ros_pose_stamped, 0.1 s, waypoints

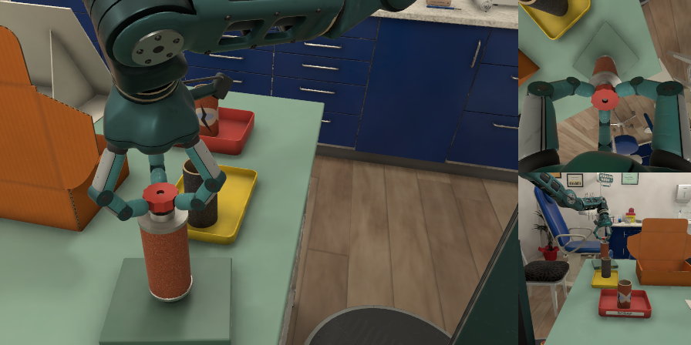R 271 481 1019, 0 0 -100, -79 62 -1, 34, tips 0 -25 135, 22 13 135, -22 13 135. Base. Camera -33 720 1320, 48 -67 -56, -80 -60 4
pose: {position: {x: 0.2713, y: 0.4811, z: 1.0191}, orientation: {x: -0.437, y: 0.899, z: -0.003, w: 0.001}}
gripper: {position: 0.0341}
thumb: {thumb_x: 0.0000, thumb_y: -0.0248, thumb_z: 0.1352}
index: {index_x: 0.0224, index_y: 0.0130, index_z: 0.1353}
middle: {middle_x: -0.0220, middle_y: 0.0127, middle_z: 0.1354}
base: {forward: 0.0000, left: 0.0000, turn_left: 0.000}

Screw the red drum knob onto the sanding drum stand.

pose: {position: {x: 0.2708, y: 0.4821, z: 1.0199}, orientation: {x: -0.430, y: 0.903, z: -0.001, w: 0.000}}
gripper: {position: 0.0356}
thumb: {thumb_x: 0.0000, thumb_y: -0.0254, thumb_z: 0.1350}
index: {index_x: 0.0234, index_y: 0.0130, index_z: 0.1353}
middle: {middle_x: -0.0230, middle_y: 0.0137, middle_z: 0.1354}
base: {forward: -0.0001, left: 0.0000, turn_left: 0.000}
